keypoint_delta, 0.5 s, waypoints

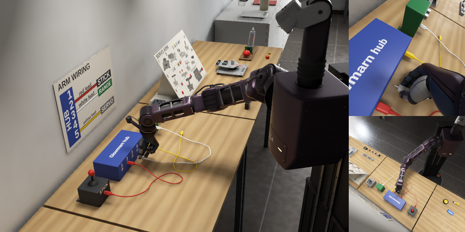R -167 958 1345, -39 85 -36, 41 51 76, 8, tips 12 27 104, 20 47 106, 6 49 104, -8 36 47, -18 35 43. Base. Camera 1003, -2 50 87, 100 4 0

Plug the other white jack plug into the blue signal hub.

R486500505503504507496496494t503516495i498491497m500494497r500499501l500500500 B500500500
